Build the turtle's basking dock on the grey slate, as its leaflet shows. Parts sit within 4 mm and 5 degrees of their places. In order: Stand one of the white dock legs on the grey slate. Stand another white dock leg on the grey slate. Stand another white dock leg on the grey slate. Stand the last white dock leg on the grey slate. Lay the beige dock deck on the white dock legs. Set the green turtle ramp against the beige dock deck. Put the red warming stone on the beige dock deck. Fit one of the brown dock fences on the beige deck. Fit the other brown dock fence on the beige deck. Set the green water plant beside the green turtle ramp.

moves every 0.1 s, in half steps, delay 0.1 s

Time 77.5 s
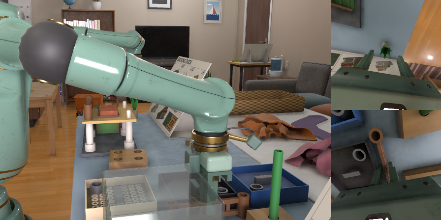C512 R522583406501600501522500403017e458506378 L466561618499600500481500598066e395499613

hold
hold
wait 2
R500478500
R500454500
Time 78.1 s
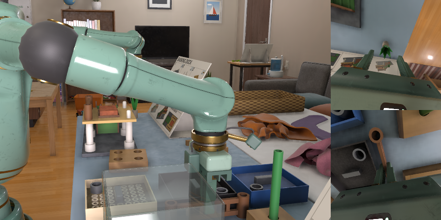C512 R521583406501600500522499403007e458506378 L466561618499600500481500598066e395499613

R500428500
R498412500
R498412500
R498424500
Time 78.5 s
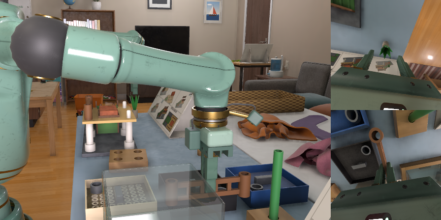C512 R521569406502600500522499403007e456503377 L466561618499600500481500598066e395499613

R500456502
R500484502
R500498500
hold
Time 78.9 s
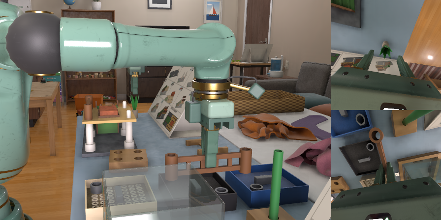C512 R521559406501600499522499403007e455502376 L466561618499600500481500598066e395499613

R498496502
R493484513500496500500
R486470528500490500500
R472468562500476500500
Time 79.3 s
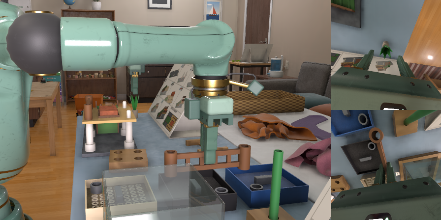C512 R521557408501600499524499403007e455502376 L466561618499600500481500598066e395499613

R458472592500466500500
R448482610500460500500
R445490616502458502500
R444492618502456502500
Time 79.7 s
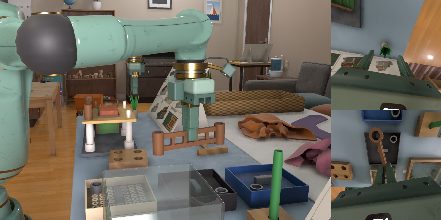C512 R512552428503600499548498412007e457503378 L466561618499600500481500598066e395499613

R444492619502456502500
R444492619500456500500e557514550
R444492619500456500500e563512563
R444492618502456502500e566512578
